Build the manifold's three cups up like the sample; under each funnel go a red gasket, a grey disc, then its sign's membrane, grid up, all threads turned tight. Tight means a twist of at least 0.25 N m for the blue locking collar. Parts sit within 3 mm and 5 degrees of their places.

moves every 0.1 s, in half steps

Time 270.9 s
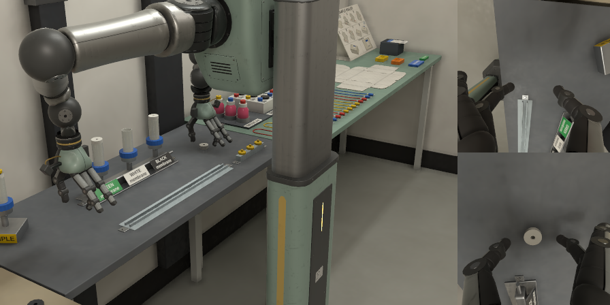C522 R475691761503600498583497445075t500452645i523599632m500545647r477599632e528568772 L401664589502600499417502555066t500543645i523398629m500459646r477397629e414558526

R500522500t500507500m500488500
R501512499t500505500m500488500
R500504500t500506500m500488500
Rt500507500m500488500
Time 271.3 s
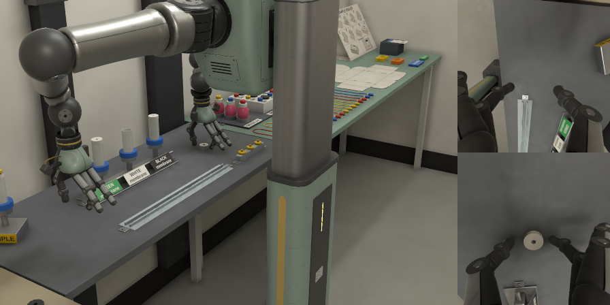C522 R475694761502600498583497445055t500458645i523599632m500531647r477599632e526570771 L401664589502600499417502556066t500543645i523398629m500459646r477397629e414558526

Rt500509500m500488500
Rt500511500m500488500
Rt500512500m500494500
R503498500t500512500m500495500
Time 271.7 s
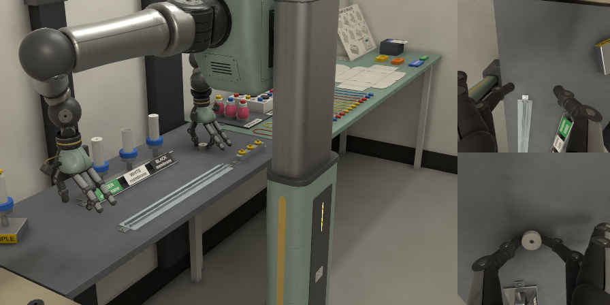C522 R475694761502600498583497445033t500469645i523599632m500520647r477599632e526571771 L401664589502600499417502555066t500543645i523398629m500459646r477397629e414558526

R503490500t500512500
R503478500t500503499i500503497m500494498r500503497
R501462499t500509496i500501499m500480492r500501499
R499446496t500516493i500498502m500468485r500498501
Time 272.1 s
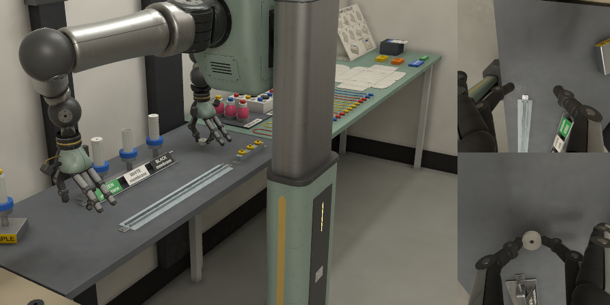C522 R475688761502600498584497445026t500473645i523598633m500517646r477598633e528568772 L401664589502600499417502555066t500543645i523398629m500459646r477397629e414558526

R494426491t500521492i500495504m500466483r500496503
R489412486i500494504m500469484r500495504
R479408476t500522492i500494504m500469484r500497502e497456503
R472412466i500495504r500498501e486458500
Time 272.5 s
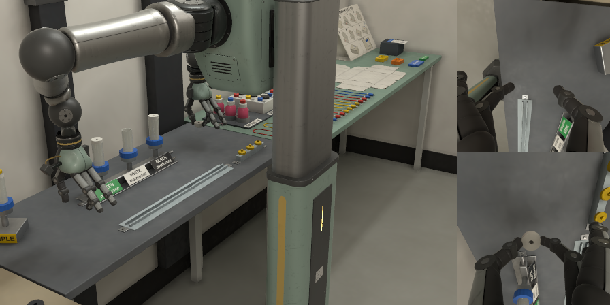C522 R471669756502600498583497445025t500474645i523591638m500516646r477591639e531560773 L401664589502600499417502555066t500543645i523398629m500459646r477397629e414558526

R465416458i500493504r500498501e470462498
R458424451r500496502 Le499504504
R452434444r500495503
R449440435i500495502r500494503e432468485
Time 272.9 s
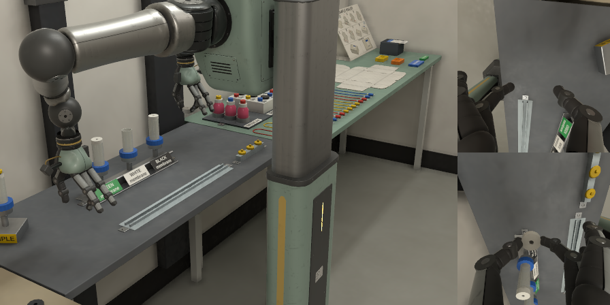C522 R461653745502600498583497445025t500474645i523585642m500516646r477586641e523553772 L401664589502600499417502556066t500543645i523398629m500459646r477397629e414558526

R445446431i500495503r500495503e423454477 L500498500500500500500
R442454431i500494503r500496502e420458472
R440464430r500496502e417474466
R438470427e416464459 L503496500
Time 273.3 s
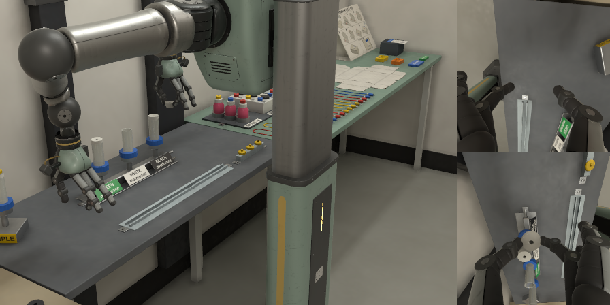C522 R449644732502600498583497445025t500474645i523579645m500516646r477582644e506544766 L401664588502600499417502556066t500543645i523398629m500459646r477397629e414558526

R439478425e416470453
R438480424r500498501e419486450
R435486424e420498446
R436492425e423500441
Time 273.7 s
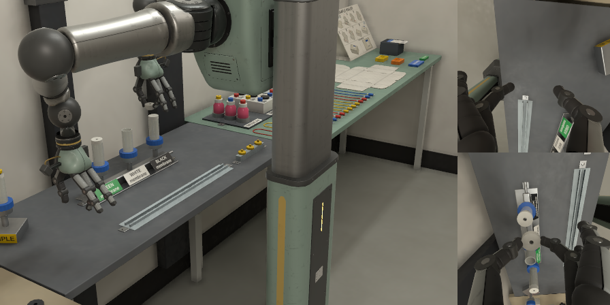C522 R432640713503600498583497445025t500474645i523578645m500516646r477579645e488540755 L401664588502600499417502556066t500543645i523398629m500459646r477397629e414558526

R438500427
R442506428
R452512438
R464516454
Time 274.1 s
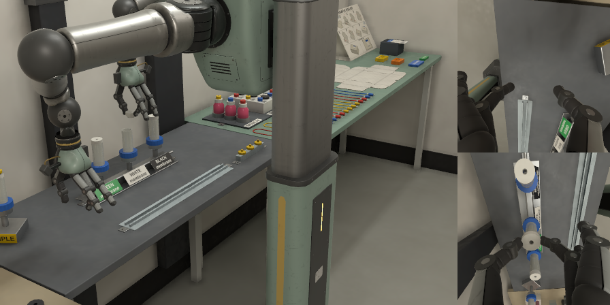C522 R420642698503600498583497445025t500474645i523578645m500516646r477579645e473542742 L401664588502600499417502556066t500543645i523398629m500459646r477397629e414558526

R478518471
R489516486
R497510497
hold
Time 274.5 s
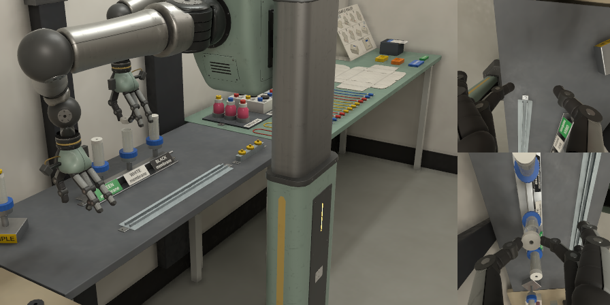C522 R417646695502600498583497445024t500474645i523578645m500516646r477579645e470545737 L401664588502600499417502556066t500543645i523398629m500459646r477397629e414558526

R503498500
hold
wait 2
R506510500
R507520502
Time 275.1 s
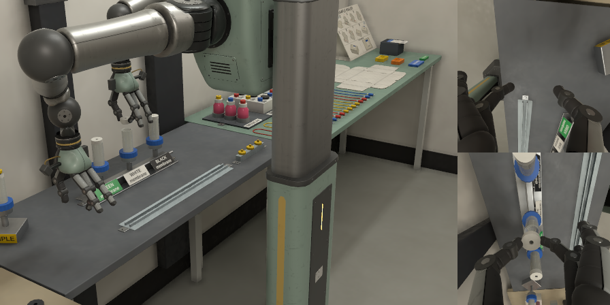C522 R417646695502600498583497445024t500474645i523578645m500516646r477579645e469545737 L401664588502600499417502556066t500543645i523398629m500459646r477397629e414558526

R506520500
R503514500
R503512500
R504510501
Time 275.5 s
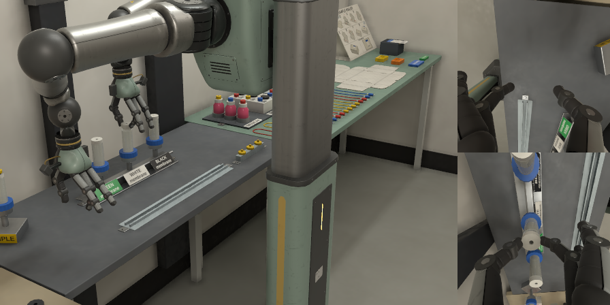C522 R418650695502600498583497445024t500474645i523578645m500516646r477579645e469548737 L401664588502600499417502556066t500543645i523398629m500459646r477397629e414558526

R504510501
R503508500
R503506500
hold
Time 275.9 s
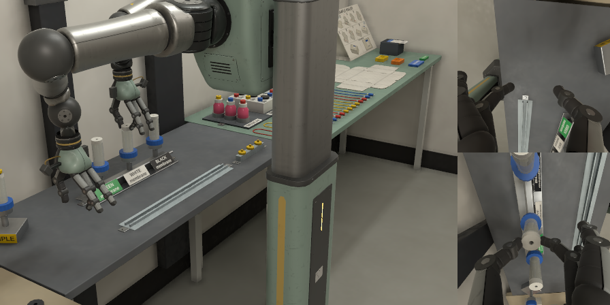C522 R418652695502600498583497445024t500474645i523578645m500516646r477579645e469549737 L401664588502600499417502556066t500543645i523398629m500459646r477397629e414558526

hold
hold
R504510501t500528488m500460476
R504516501t500530487m500459474r500499500
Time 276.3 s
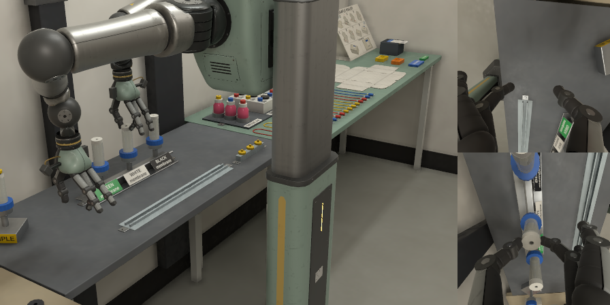C522 R417652695502600498583497445024t500474644i523578645m500516646r477579645e469549737 L401664588502600499417502556066t500543645i523398629m500459646r477397629e414558526

R506518503m500458474
R504516501
R504516501
hold
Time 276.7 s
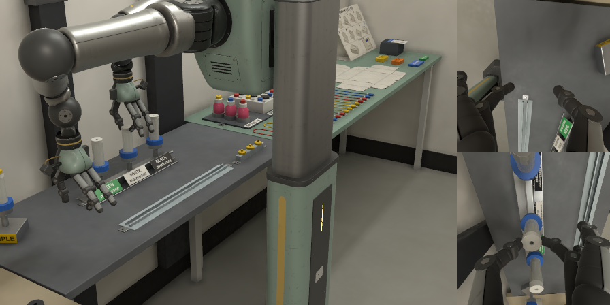C522 R417653695502600498583498445024t500475644i523578645m500516646r477578645e469550737 L401664588502600499417502556066t500543645i523398629m500459646r477397629e414558526

hold
R504506501t500515495m500476490
R504498501t500499500m500499500
R504498501m500500501
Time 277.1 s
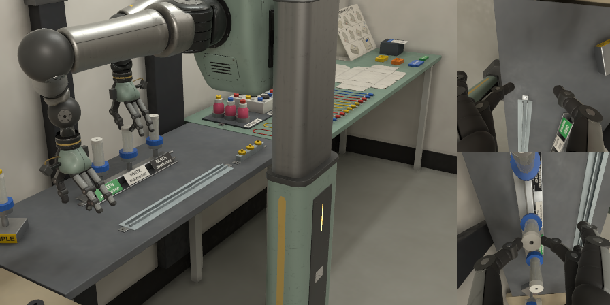C522 R417653695502600498583497445027t500473644i523578645m500518646r477578645e469550737 L401664588502600499417502556066t500543645i523398629m500459646r477397629e414558526

Rm500500499
Rt500499500m500500499
R506496500m500500499
R504482501t500495500i500502499m500504500r500502499
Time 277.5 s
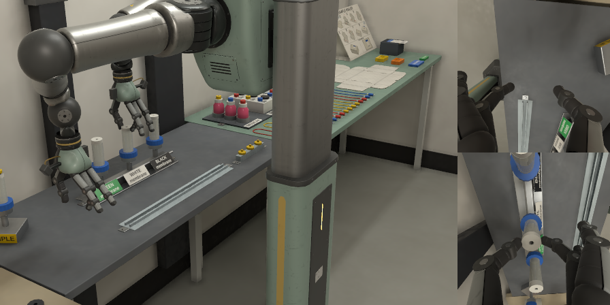C522 R418652695502600498583497445030t500472644i523578645m500519646r477578645e469550737 L401664588502600499417502556066t500543645i523398629m500459646r477397629e414558526

R507466502t500490500i500513493m500512500r500512493
R528458501t500486500i500514492m500515500r500517491e515470516
R555460502t500487500i500514492m500515500r500516490e526468527
R580474514t500487501i500513491m500514501r500513490
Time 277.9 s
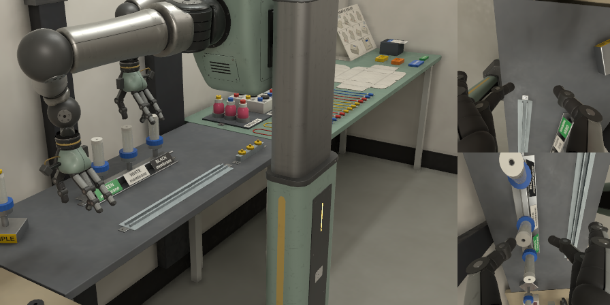C522 R423645695502600498583498445054t500461644i523591638m500532646r477594636e473544741 L401664588502600499417502556066t500543645i523398629m500459646r477397629e414558526

R599492527t500488501i500510492m500513501r500505496
R601506536t500488500m500513500
R600516540t500491500i500504496m500510500
R598522541r500504496
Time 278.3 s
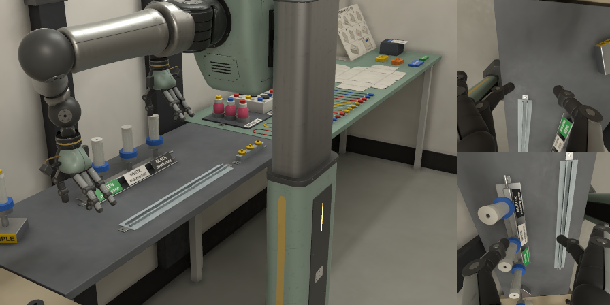C522 R447646703502600498583498445083t500447645i523598633m500548647r477599633e486544755 L401664589502600499417502556066t500543645i523398629m500459646r477397629e414558526

R597526543t500498500i500504496r500504496
R594530543t500501500e573512547
R593532544t500502500
R591534545
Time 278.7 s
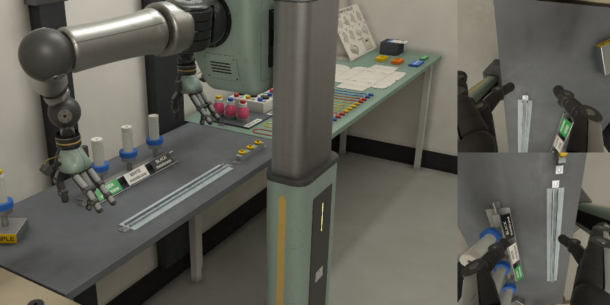C522 R468653713502600498583497445085t500448645i523598633m500550647r477598633e503547765 L401664588502600499417502555066t500543645i523398629m500459646r477397629e414558526

R591536545
R591540545i500504496
R590542544
R587546544e613544519
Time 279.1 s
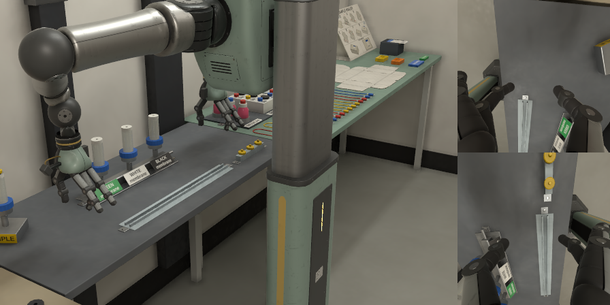C522 R487662723502600498583497445084t500448645i523598633m500550647r477598633e525554772 L401664588502600499417502556066t500543645i523398629m500459646r477397629e414558526

R585548545e617542509
R581552544i500504496e619544499
R574554540
R562554532
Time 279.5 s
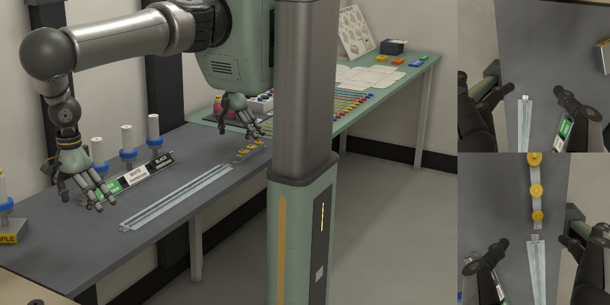C522 R505674732503600498583497445084t500448645i523597634m500550647r477598633e550563773 L401664589502600499417502556066t500543645i523398629m500459646r477397629e414558526

R542548523
R522536512e524518493
R511526506i500504496e516518496
R504514501501502501500e507510499
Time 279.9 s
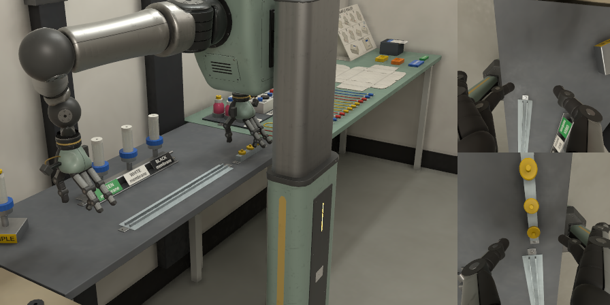C522 R509682735503600498583497445084t500448645i523597634m500550647r477598633e558567771 L401664588502600499417502556066t500543645i523398629m500459646r477397629e414558526

hold
R501498499
Ri500504497
R501500499t500502500i500506495m500499500
R501510499t500505500m500496500
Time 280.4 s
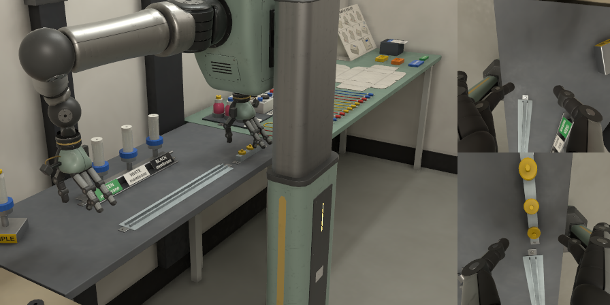C522 R509682735502600498583497444084t500448645i523599633m500550647r477598633e558567771 L401664589502600499417502556066t500543645i523398629m500459646r477397629e414558526

R503522497t500509500m500492500
R503530497t500511500m500490500
R500532497t500509500m500489500
R501524499t500507500m500488500
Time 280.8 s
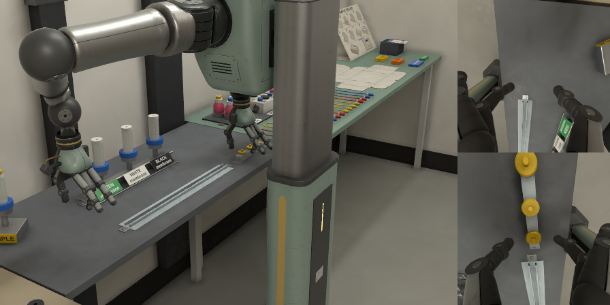C522 R509688734502600498583497444065t500457645i523603629m500540647r477598633e555570771 L401664589502600499417502556066t500543645i523398629m500459646r477397629e414558526

R501514499t500505500m500488500
Rt500507500m500488500
Rt500509500m500488500
Rt500511500m500488500
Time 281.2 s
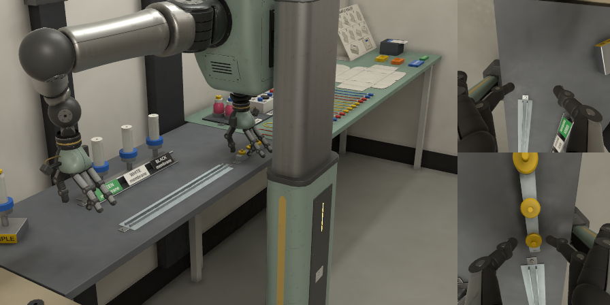C522 R509690734502600498583497444045t500464645i523603629m500526647r477598633e555571771 L401664588502600499417502556066t500543645i523398629m500459646r477397629e414558526

Rt500512500m500494500
Rt500513500m500494500
Rt500507499m500497499
R503490500i500499501m500489497r500503497
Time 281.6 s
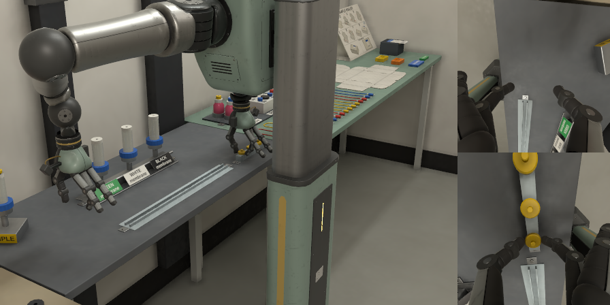C522 R509690734502600498583497444026t500476645i523603629m500520647r477598633e555571771 L401664588502600499417502556066t500543645i523398629m500459646r477397629e414558526

R500478500t500508496i500496503m500480492r500501499
R493464496t500515494i500493506m500471487r500498502
R482454490t500517493i500493505m500473487r500496503
R462450475t500519493i500494505m500473487r500495504
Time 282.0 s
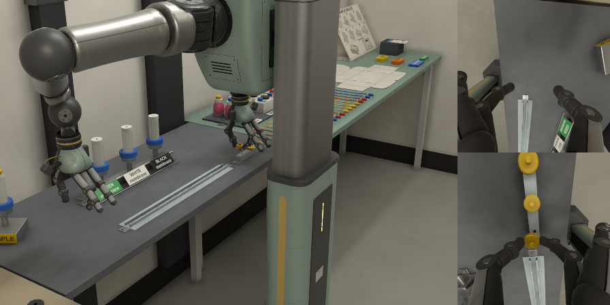C522 R507683733502600498583498444022t500476644i523597634m500516646r477595635e555569771 L401664589502600499417502556066t500543645i523398629m500459646r477397629e414558526

R438452462i500494505r500495504e418492513
R427454453i500493504r500495503
R422454451i500494504r500497502
R420456449r500497502
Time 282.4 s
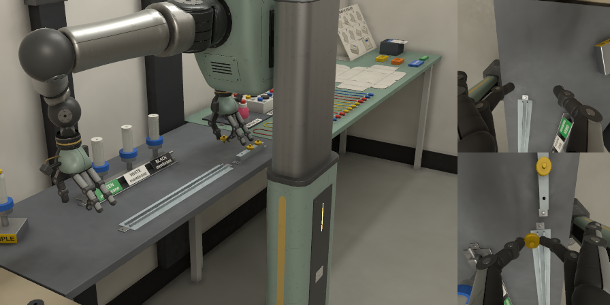C522 R492673724502600498583498444022t500476644i523588641m500516646r477589640e535567773 L401664589502600499417502556066t500543645i523398629m500459646r477397629e414558526

R422458451r500496502
R422458451
R419458448e389468474
R420460449r500496502e390450467
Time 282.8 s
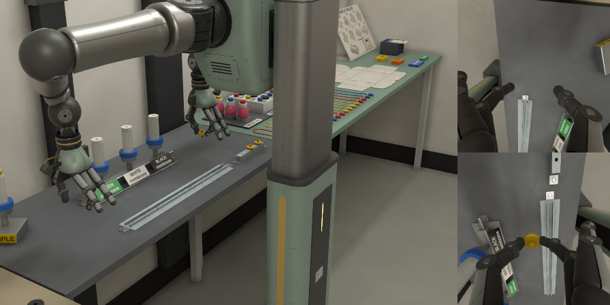C522 R474664713502600499583498444022t500476644i523584643m500516646r477585642e511563768 L401664588502600499417502556066t500543645i523398629m500459646r477397629e414558526

R419462450e400456460
R420462449499498499500r500495502e410462456
R417460449e416456450
R419464450e425466448
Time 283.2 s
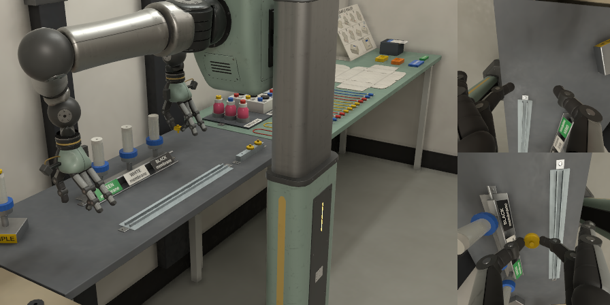C522 R455655702503600498583497445022t500476644i523584643m500516646r477580644e490553758 L401664588502600499417502555066t500543645i523398629m500459646r477397629e414558526

R419464450r500498501e430472442
R420464449e433456437
R420466449e438460432
R417466449e445474434
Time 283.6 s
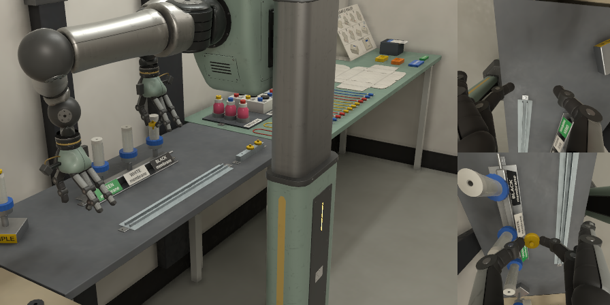C522 R436648690503600498583497445022t500476644i523584643m500516646r477578645e475545744 L401664588502600499417502556066t500543645i523398629m500459646r477397629e414558526

R419468450
R419470450
R417472449
R417478449
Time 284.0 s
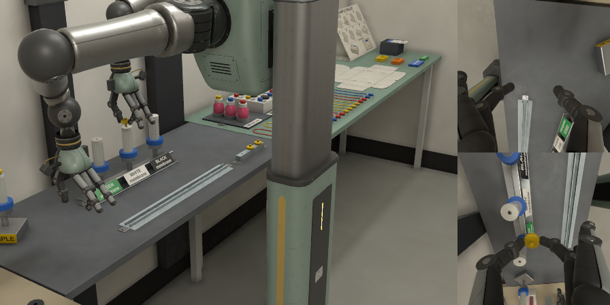C522 R417641679503600498583497445022t500476644i523584643m500516646r477578645e464543728 L401664588502600499417502556066t500543645i523398629m500459646r477397629e414558526

R422484453
R431492458
R448502467
R469512480
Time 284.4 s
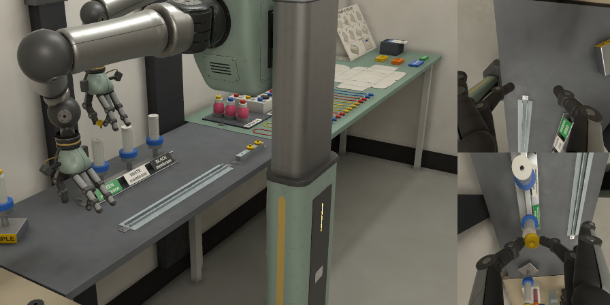C522 R401640669503600498583497445022t500476644i523584643m500516646r477578645e457544711 L401664588502600499417502556066t500543645i523398629m500459646r477397629e414558526

R485514490
R496508499
hold
R504500501
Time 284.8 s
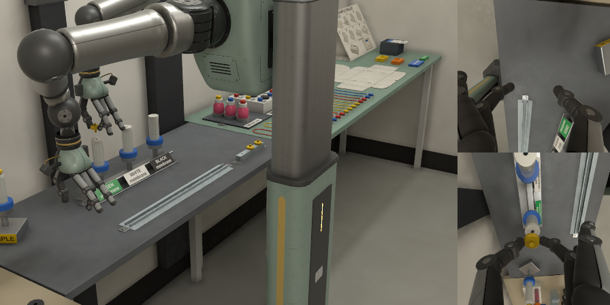C522 R399642668502600498583497445022t500476644i523584643m500516646r477578645e456545708 L401664588502600499417502556066t500543645i523398629m500459646r477397629e414558526

hold
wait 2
R504498501
hold
hold
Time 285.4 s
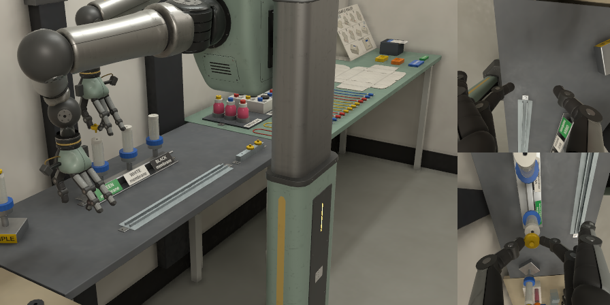C522 R399642668502600498583497445022t500476644i523584643m500516646r477578645e456545708 L401664588502600499417502556066t500543645i523398629m500459646r477397629e414558526

R504508501
R504516499
R504516499
R503512500
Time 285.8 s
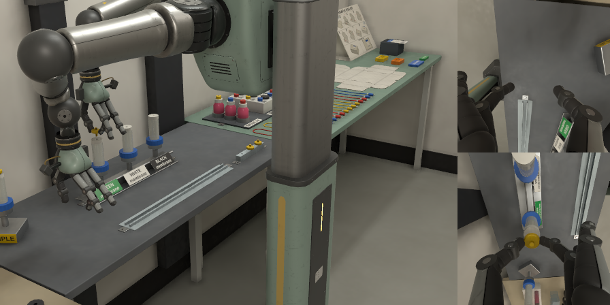C522 R399645668502600498583497445022t500476644i523584643m500516646r477578645e455547708 L401664588502600499417502556066t500543645i523398629m500459646r477397629e414558526

R503512500
R503510500
R503510500
R503510500
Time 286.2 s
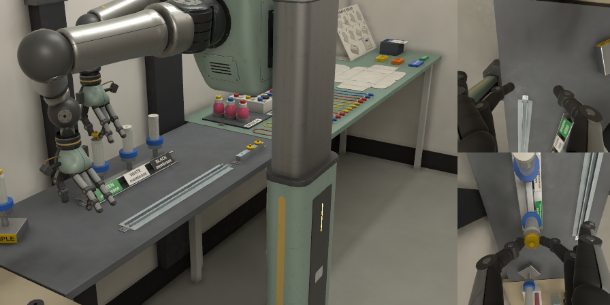C522 R399648668502600498583497445022t500476644i523584643m500516646r477578645e455549708 L401664588502600499417502556066t500543645i523398629m500459646r477397629e414558526

R506506500
hold
hold
R503500500
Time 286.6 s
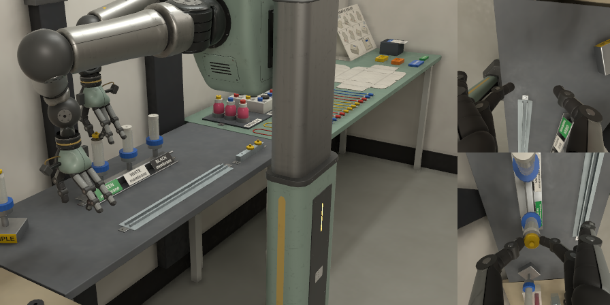C522 R399649668502600498583497445022t500476644i523584643m500516646r477578645e455549708 L401664588502600499417502556066t500543645i523398629m500459646r477397629e414558526

hold
Rt500514495i500503498m500480492
R504498501t500505499i500501499m500493498
Rt500499500i500501500m500500501
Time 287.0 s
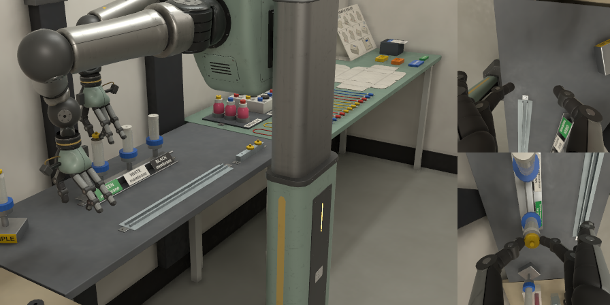C522 R399649668502600498583497445023t500476644i523583644m500517647r477578645e455549708 L401664588502600499417502556066t500543645i523398629m500459646r477397629e414558526

R503498500m500500499
Rt500499500i500502499m500500499
Rt500499500m500500499
R503496500t500497500i500504498m500503500r500504498
R504488501t500497500m500504500
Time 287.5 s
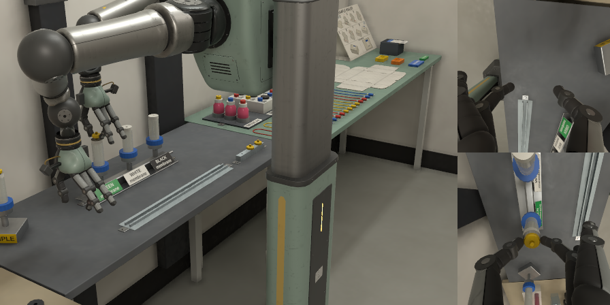C522 R399648668502600498583497445027t500474645i523585642m500519646r477579645e455549708 L401664588502600499417502556066t500543645i523398629m500459646r477397629e414558526

R504480501m500503500r500504498
R503478500t500499500i500507495m500504500r500511494
R503480500t500501500i500509494r500514492
Ri500514490r500513491
